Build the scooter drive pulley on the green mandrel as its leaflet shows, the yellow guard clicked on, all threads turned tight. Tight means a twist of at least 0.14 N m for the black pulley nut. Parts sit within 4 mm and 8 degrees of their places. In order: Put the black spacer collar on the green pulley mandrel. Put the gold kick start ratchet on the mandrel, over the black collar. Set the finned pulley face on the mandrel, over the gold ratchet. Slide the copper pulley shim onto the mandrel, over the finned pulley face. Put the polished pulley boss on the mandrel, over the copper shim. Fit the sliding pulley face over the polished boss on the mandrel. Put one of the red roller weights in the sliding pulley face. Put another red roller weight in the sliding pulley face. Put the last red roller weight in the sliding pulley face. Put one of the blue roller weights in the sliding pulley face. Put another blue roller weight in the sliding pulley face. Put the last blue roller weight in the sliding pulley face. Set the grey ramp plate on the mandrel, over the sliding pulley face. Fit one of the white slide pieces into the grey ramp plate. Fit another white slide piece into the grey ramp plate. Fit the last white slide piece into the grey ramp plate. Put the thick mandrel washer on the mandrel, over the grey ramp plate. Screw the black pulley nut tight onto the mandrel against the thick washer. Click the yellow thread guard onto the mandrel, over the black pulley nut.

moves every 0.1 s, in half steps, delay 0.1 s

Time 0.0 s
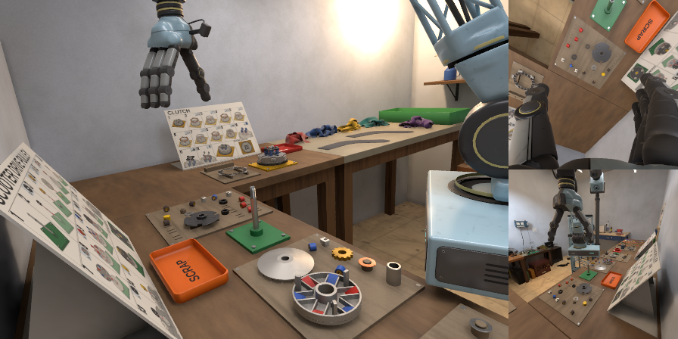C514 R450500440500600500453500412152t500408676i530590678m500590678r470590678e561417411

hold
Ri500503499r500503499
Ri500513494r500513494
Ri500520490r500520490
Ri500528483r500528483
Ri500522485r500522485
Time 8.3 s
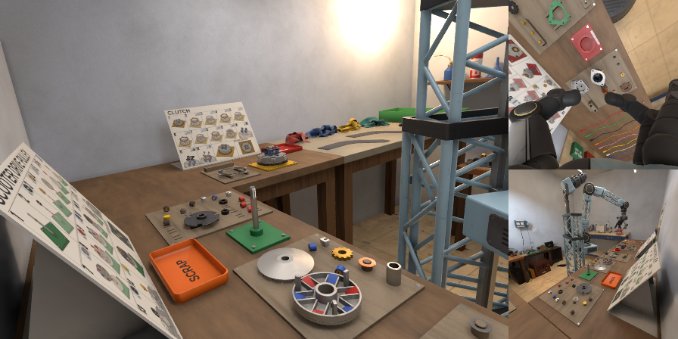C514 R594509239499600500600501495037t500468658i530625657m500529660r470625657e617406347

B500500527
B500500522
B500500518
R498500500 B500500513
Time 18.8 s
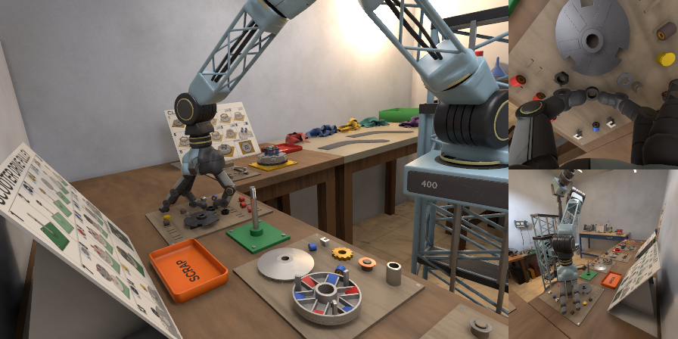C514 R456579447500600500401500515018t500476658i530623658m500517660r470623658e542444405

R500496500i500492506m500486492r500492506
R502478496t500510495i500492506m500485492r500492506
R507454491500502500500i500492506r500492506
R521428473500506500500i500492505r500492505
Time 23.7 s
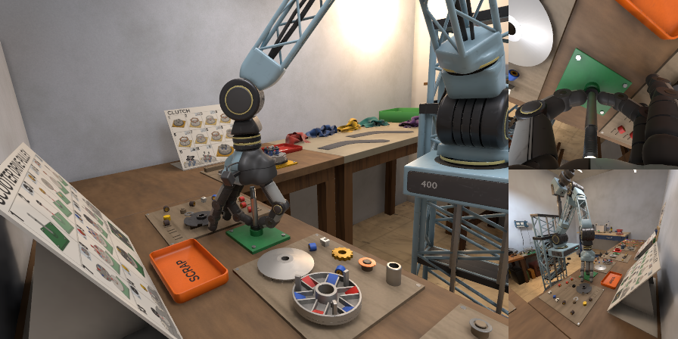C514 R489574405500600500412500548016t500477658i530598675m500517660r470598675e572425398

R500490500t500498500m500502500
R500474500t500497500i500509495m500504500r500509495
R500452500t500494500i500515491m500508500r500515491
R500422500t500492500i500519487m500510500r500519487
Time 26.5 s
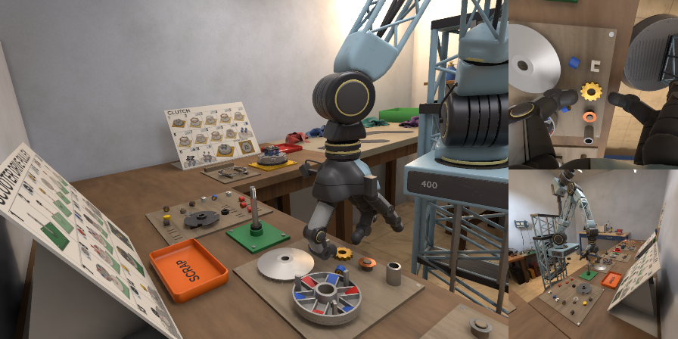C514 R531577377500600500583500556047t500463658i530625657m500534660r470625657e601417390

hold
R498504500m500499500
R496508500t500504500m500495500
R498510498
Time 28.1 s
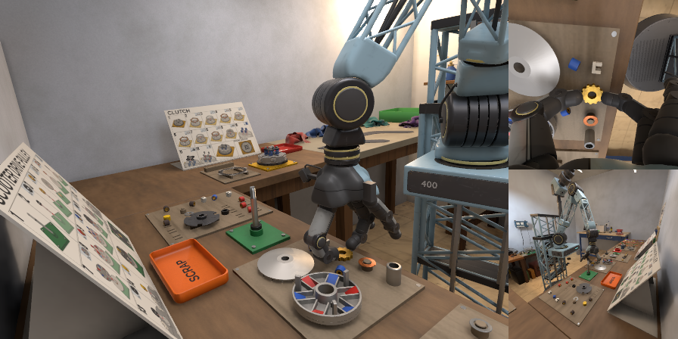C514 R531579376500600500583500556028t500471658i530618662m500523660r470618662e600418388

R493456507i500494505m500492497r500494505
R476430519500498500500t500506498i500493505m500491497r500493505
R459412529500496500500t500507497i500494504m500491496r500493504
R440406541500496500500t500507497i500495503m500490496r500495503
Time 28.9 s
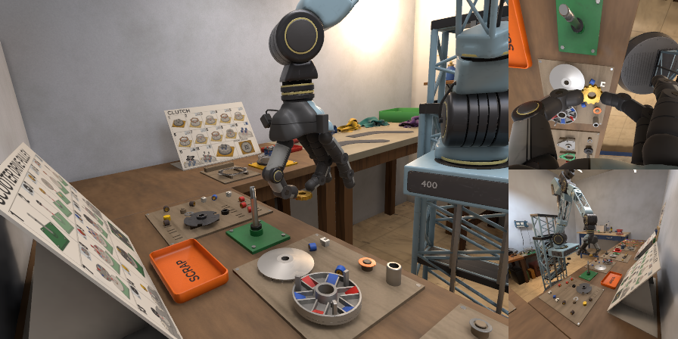C514 R510547391500600500580500561026t500472658i530604672m500521660r470603672e603412403

R405452565500494500500m500485493r500495503
R412486560500494500500t500511495i500496502r500495502
R429518548500494500500i500496502m500484492r500496502
R459536531
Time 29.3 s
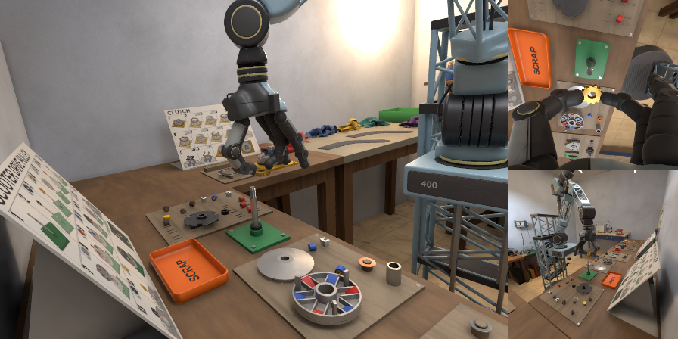C514 R493542403501600499577500564026t500473659i530599674m500522660r470598674e595414401

R485536512i500497501r500497501
R500522500
hold
hold
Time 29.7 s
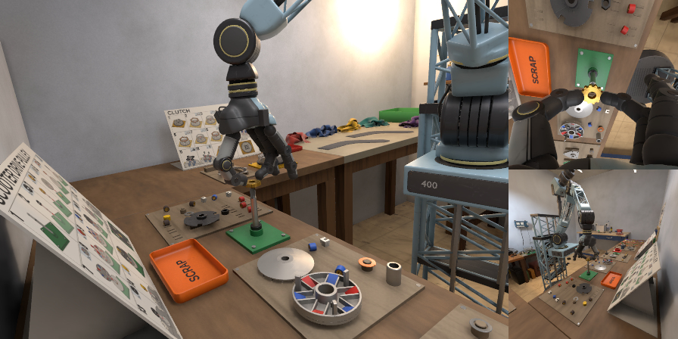C514 R490548405501600499576500565026t500473659i530595676m500522660r470595676e587418397

hold
R500502500500528502500
R500502502500552502500
R502508502500540500500
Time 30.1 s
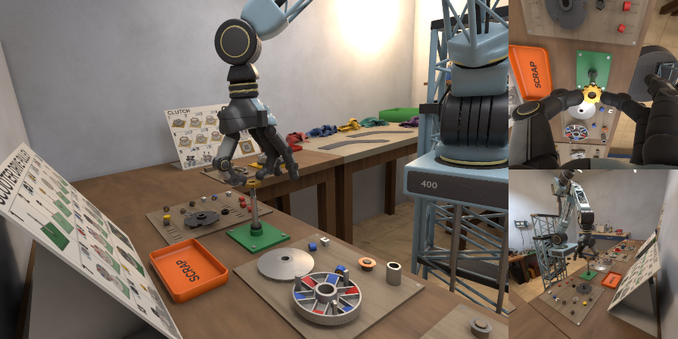C514 R490549405500600499587501549026t500473659i530595676m500522660r470595676e588418395

R500516502502516500500
R500528502
R500536498
R500542500
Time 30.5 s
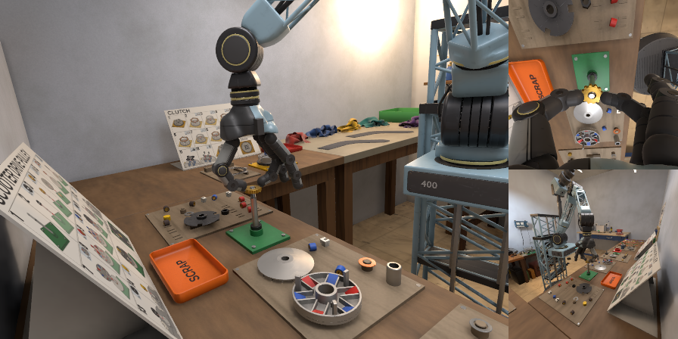C514 R490554405500600500590500543026t500473659i530595676m500522660r470595676e585421392

R500544500
R502544500
R500544500
R500542500
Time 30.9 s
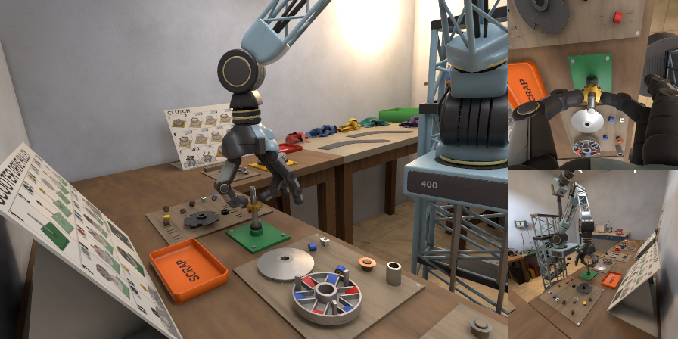C514 R490564405500600500590500543026t500473659i530595676m500522660r470595676e580424389

R500542500
R500538500
R500530500
R502516500
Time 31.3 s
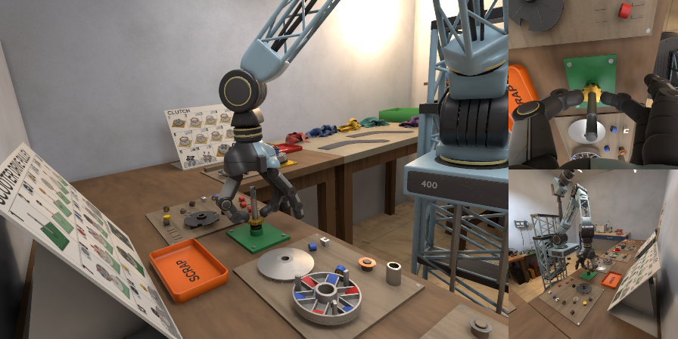C514 R490572405500600500590500543026t500473659i530595676m500522660r470595676e575427387

R500504500
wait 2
Rt500505498m500492497
R500500500500498500500t500499500m500499500
Rm500501500
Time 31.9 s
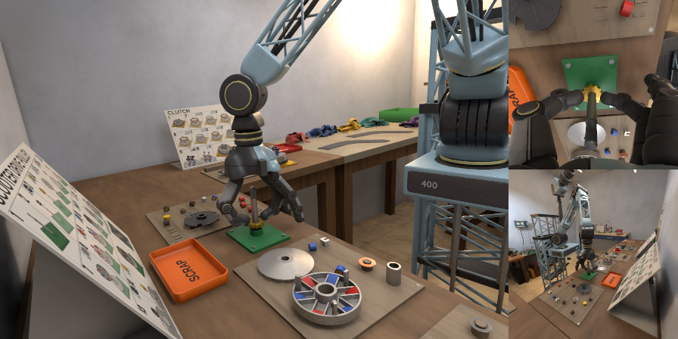C514 R490572405500600500590500543026t500472659i530595676m500522660r470595676e575427387

R500496498t500499500
R503480492500496500500t500498500m500502500
R508464479500486498500t500497500i500513493m500505500r500513494
R518460450500464498500t500494500i500520489m500508500r500517491
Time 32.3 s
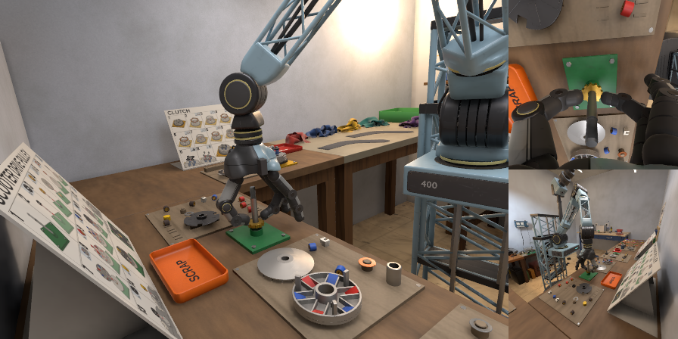C514 R490571405500600500589500545027t500472659i530595676m500522660r470595676e576426388

R527466418502442496500t500492500i500520488m500511500r500520488
R534476395504428496500t500490505i500516489m500511504r500517488
R538490387506422495500t500489511i500511492m500512510r500512491
R536508393506426497500i500507494m500509510r500508493
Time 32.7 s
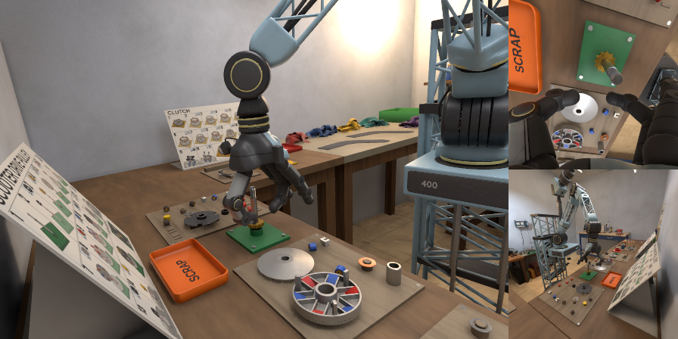C514 R496563386502600502561497579049t500463661i530619662m500535663r470618662e586422387

R532522408504436498500t500495506r500505496
R521532439502456498500t500497503i500502498
R511534469500478498500t500497502i500503497
R505522489498492500500t500500499
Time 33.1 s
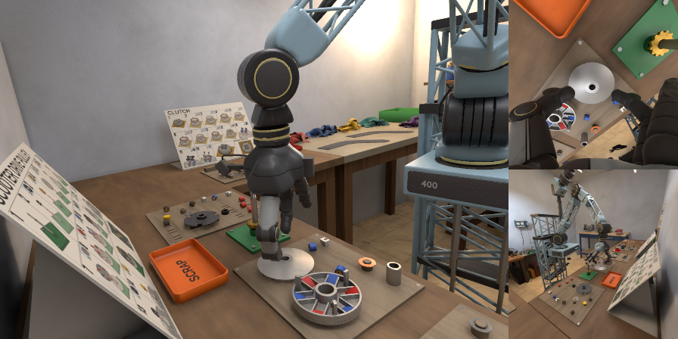C514 R502568370502600507525493597064t500455671i530621660m500542671r470625657e586424382

Rt500502498i500505496
hold
Ri500504496
Ri500501499m500499502
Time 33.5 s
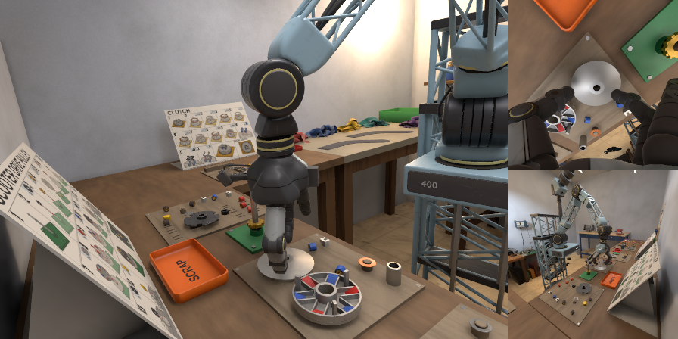C514 R503570369501600506523494597063t500456669i530624657m500542671r470625657e586424383

R500500500m500506501
Rm500507501
Rm500508501
hold
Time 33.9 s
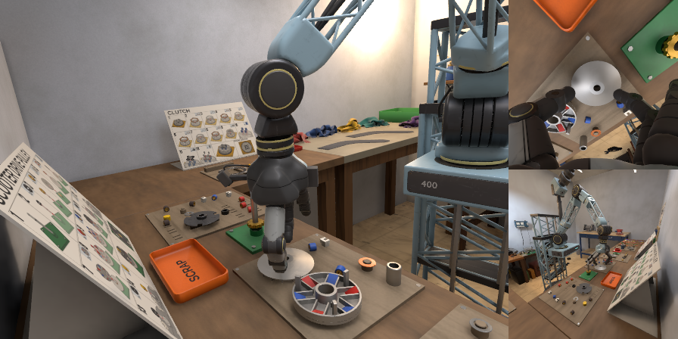C514 R503570369501600506523494597068t500457669i530625657m500548673r470625657e586424383

Rm500504501
Rm500503501
Rm500503501
Rm500503501
Rm500503501
Rm500503501
Rm500503501
Rm500503501
Rm500504501
R500506500m500504501
R500510500m500504501
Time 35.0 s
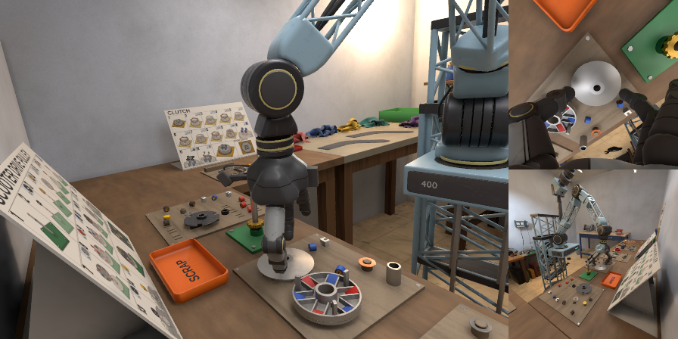C514 R502570369501600506523494597079t500456669i530625657m500559676r470625657e586425382

R500512500m500504501
R500512502m500504501
R500512502m500504501
R500512500m500503501
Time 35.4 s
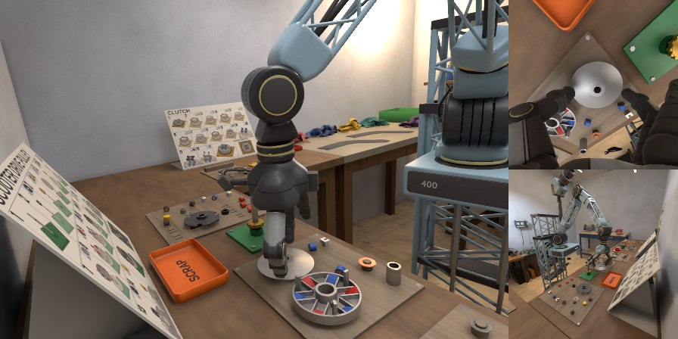C514 R503573369502600506523494597084t500456669i530625657m500564678r470625657e585426381

R500508500
R500506500
hold
hold
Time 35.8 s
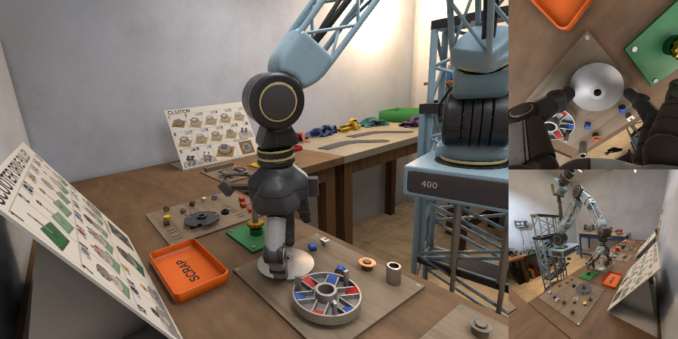C514 R503575369501600506523494597087t500456669i530625657m500566678r470625657e584426381

hold
Rm500488501
hold
Rm500488500
Rm500488500
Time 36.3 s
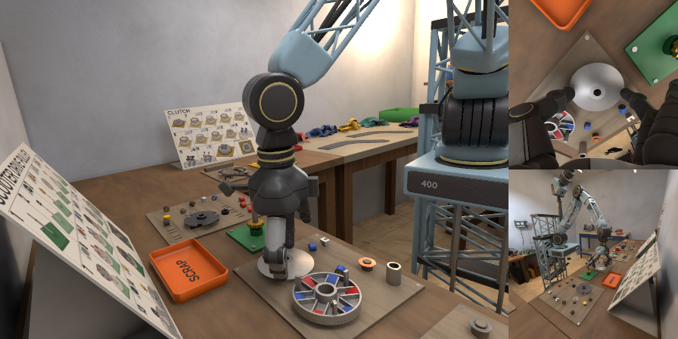C514 R503574369501600506523494597079t500456669i530625657m500558679r470625657e584426381

Rm500488500
Rm500488500
Rm500488499
Rm500488499
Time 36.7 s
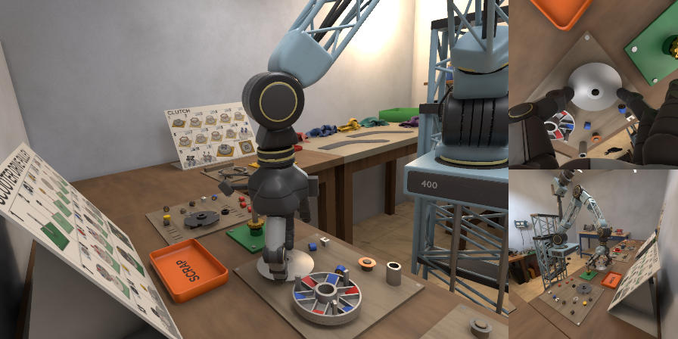C514 R503574369501600506523494597075t500454669i530625657m500552679r470625657e584426381

Rm500488499
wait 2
R500500500
R500498500
R500496500
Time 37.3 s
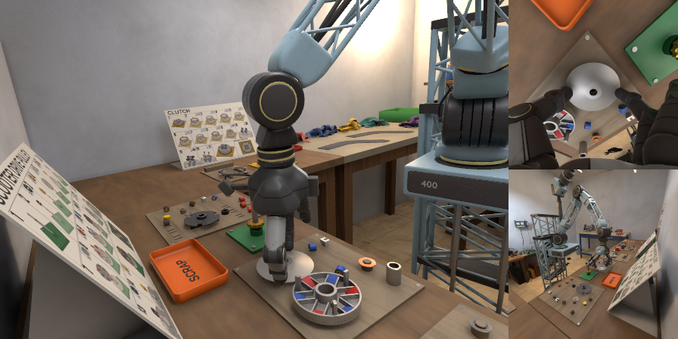C514 R503574369501600506523494597075t500452670i530625657m500550678r470625657e584426381

R500492500
R500476500
R498456504
R495432513
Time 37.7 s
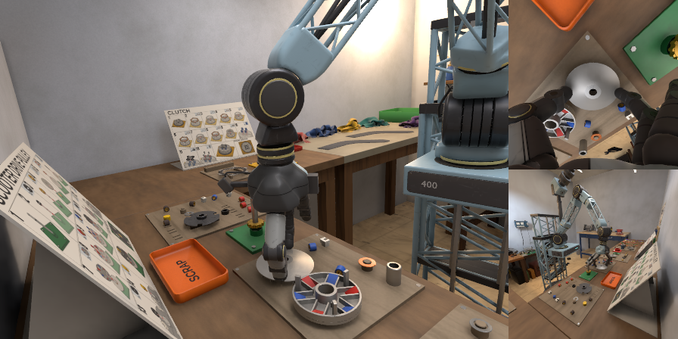C514 R503571369501600506523494597075t500452670i530625657m500550678r470625657e587424383

R493416523
R488412536
R483418548
R476428559
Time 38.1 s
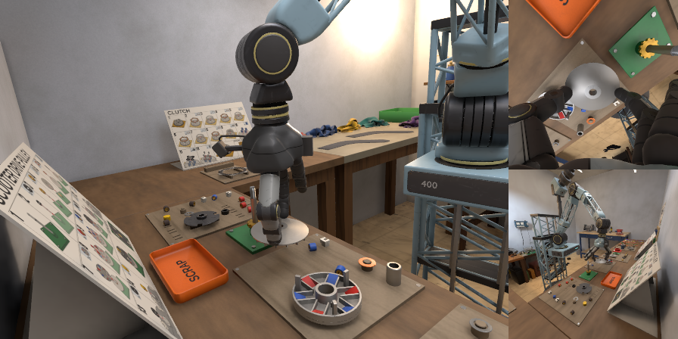C514 R501554375501600505523495597075t500452670i530625657m500550678r470625657e593418393

R474438571
R471450578
R469464584
R469484584
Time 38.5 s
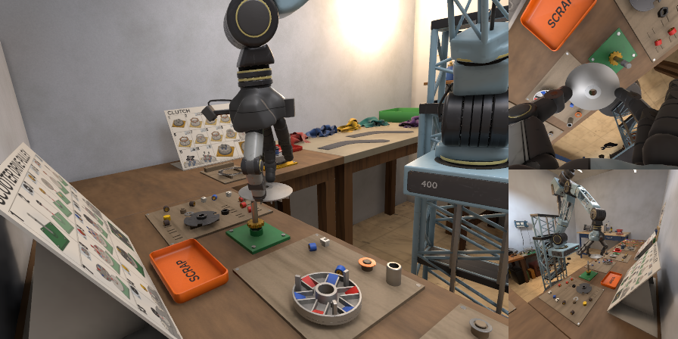C514 R495541390501600505523495597075t500452670i530625657m500550678r470625657e593415401

R473500578
R480516555
R489524529
R497520510
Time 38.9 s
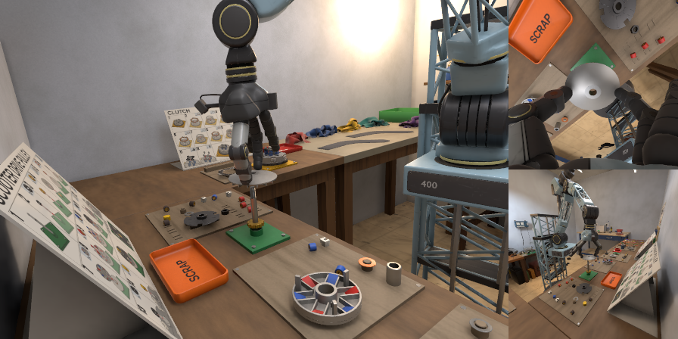C514 R490542404502600505523495597075t500452670i530625657m500550678r470625657e588416402

hold
hold
hold
R498500500500500496500
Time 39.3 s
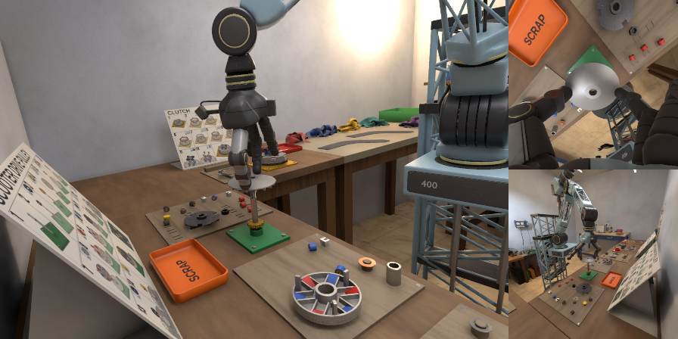C514 R490544405501600506523494597075t500452670i530625657m500550678r470625657e588416402

R498502500497500494500
R498512500
R500520500
R500532500500500498500
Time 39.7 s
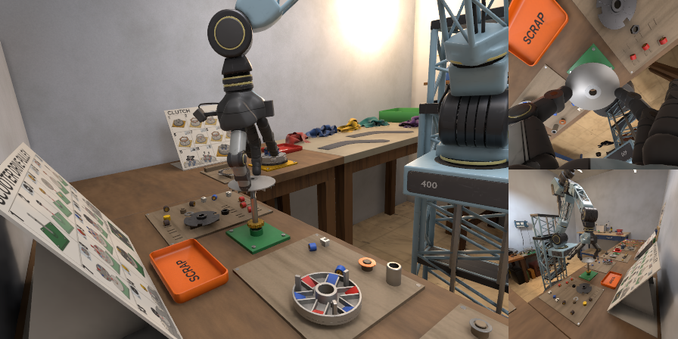C514 R489546405504600504523495597075t500452670i530625657m500550678r470625657e585418401

R500542500
R500548500
R500548500
R500548500
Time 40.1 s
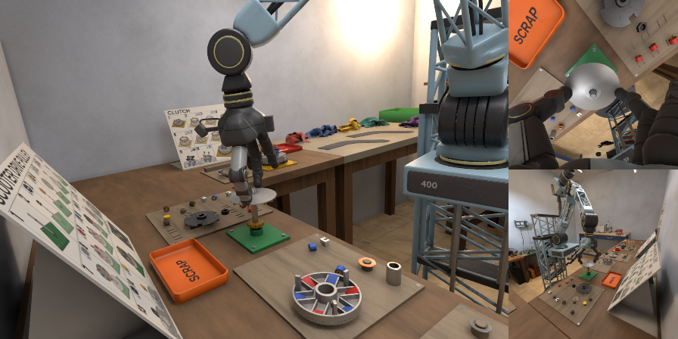C514 R489555405505600504523495597075t500452670i530625657m500550678r470625657e580421397

R500548500
R502540500
R502532500
R500518500
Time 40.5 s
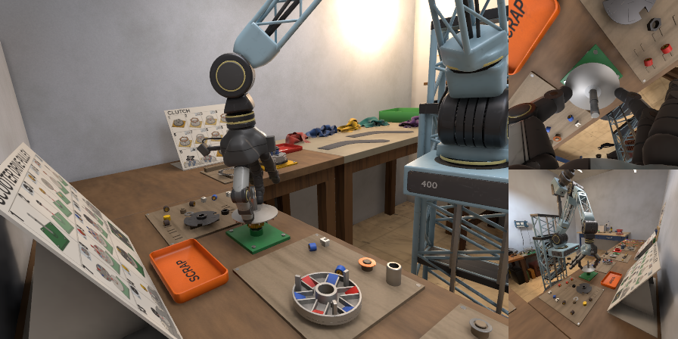C514 R489564405505600504523495597075t500452670i530625657m500550678r470625657e576424395

hold
R500500500
hold
Rt500503499m500493499
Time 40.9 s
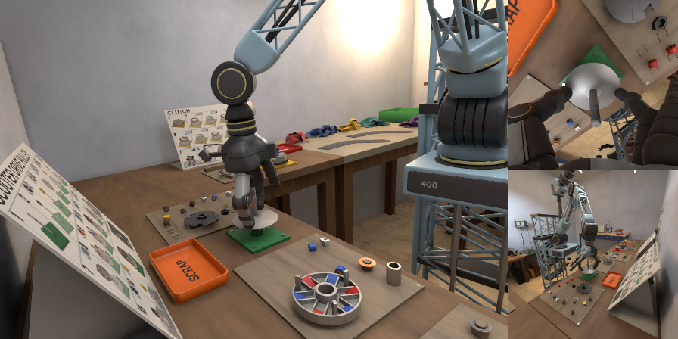C514 R489566405505600504523495597075t500451670i530625657m500550678r470625657e575424395

Rt500501500m500498500
Rt500500501m500501500
Rt500499502
Rt500499502m500502500
Rt500498503m500502500
R500500500t500496504m500504500
R500498500t500490505m500509500
R500494500t500485504m500513500
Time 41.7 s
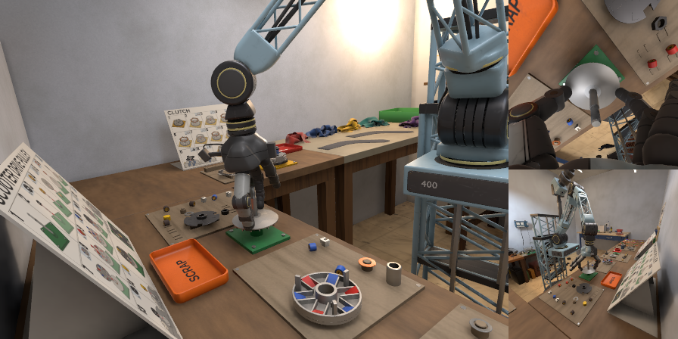C514 R489566405505600504523495597080t500448674i530625657m500552678r470625657e575424395

R500486500t500485502m500514499
R500474500t500491501m500505500
R500456502t500499500m500499500
R500444502t500503499m500496500
